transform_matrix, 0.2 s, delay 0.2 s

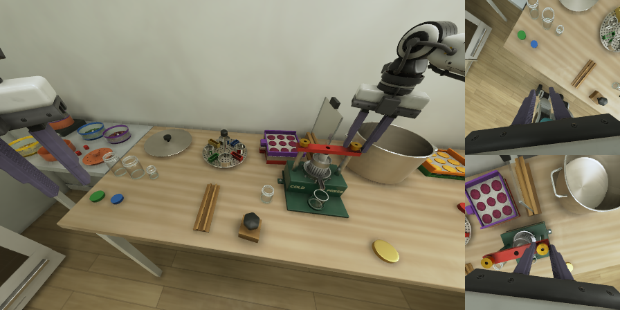R 532 -379 209, 1 0 -100, -52 -85 0, 37. L 333 301 277, 0 0 -100, 57 -82 0, 36. Base. Head 0 41. Camera 154 0 501, 75 0 -66, 0 -100 0
right matrix: 0.854 -0.520 0.005 0.532 -0.520 -0.854 -0.002 -0.379 0.006 -0.001 -1.000 0.209; gripper: 0.037
left matrix: 0.821 0.571 0.003 0.333 0.571 -0.821 0.000 0.301 0.002 0.002 -1.000 0.277; gripper: 0.036
base: 0.000 0.000 0.000
head: 0.001 0.722

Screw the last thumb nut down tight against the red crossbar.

right gripper: 0.020
left matrix: 0.821 0.571 0.003 0.333 0.571 -0.821 0.000 0.302 0.002 0.002 -1.000 0.277
